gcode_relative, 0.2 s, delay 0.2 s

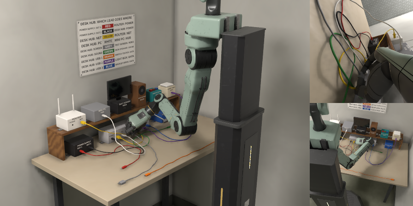R 616 -156 806, 56 -2 -83, 14 99 7, 6, tips 22 39 128, 24 72 131, 8 54 75, -13 52 67. Base. Camera -857 1599 1760, 57 -76 -32, -80 -60 0

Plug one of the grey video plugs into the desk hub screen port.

G91 G1 X4.2 Y-0.2 Z-0.5 A0.2 B-0.4 C0.9 S0.0
M100 (thumb) 0.4 3.5 -3.0
M100 (index) 0.6 -3.5 -2.9
M100 (middle) 0.0 0.0 1.3
